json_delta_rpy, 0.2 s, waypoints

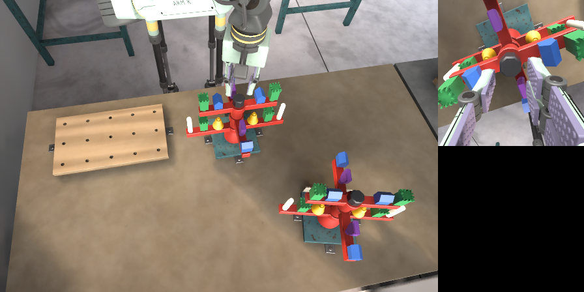R 709 95 238, 0 0 -100, -32 -95 0, 33. Camera 1126 -23 776, -45 8 -89, 13 99 2

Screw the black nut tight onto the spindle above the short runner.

{"arm": {"position": {"x": 0.0, "y": 0.1, "z": -1.1}, "rotation": {"roll": 0.0, "pitch": 0.0, "yaw": 27.9}, "grip": 0.27}}
